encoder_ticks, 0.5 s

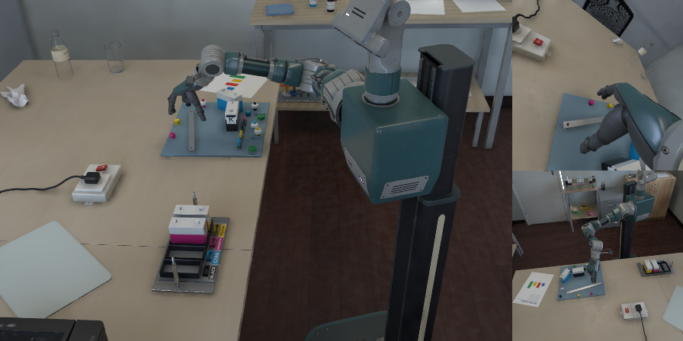R joints -24 69 39 96 52 -73 34, 427 -606 880, 1 0 -100, 76 -65 1, 96, tips 15 -12 123, 23 106 124, 7 106 125, -10 40 66, -22 39 59. Torso joints 603. Base. Camera 541 1020 1768, -16 -81 -57, -97 23 -5
1773,2836,2497,3145,2634,1212,2436,96,15,-12,123,23,106,124,7,106,125,-10,40,66,-22,39,59,603,0,0,2048

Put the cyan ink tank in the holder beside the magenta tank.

1773,2835,2498,3141,2635,1215,2432,96,15,-12,123,23,106,124,7,106,125,-10,40,66,-21,39,59,603,-3,-38,1983
